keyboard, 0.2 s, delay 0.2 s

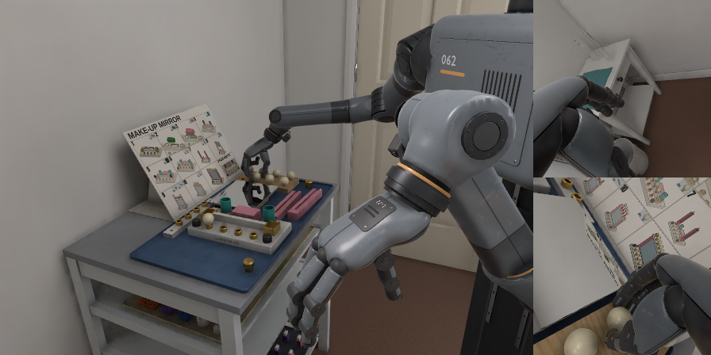R -55 520 1279, 0 100 0, -100 0 -7, 24, tips 16 26 124, 25 67 125, 6 67 125, -13 40 66. L 79 303 355, 0 100 0, 96 0 28, 96, tips 17 13 122, 29 -106 123, 6 -107 125, -18 -107 121. Camera 1346, -2 38 92, 100 4 0

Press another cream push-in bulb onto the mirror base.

R> w1 x19 thumb 2 14 -9 index -1 -9 -4 middle 0 -7 -3 ring 0 0 -1
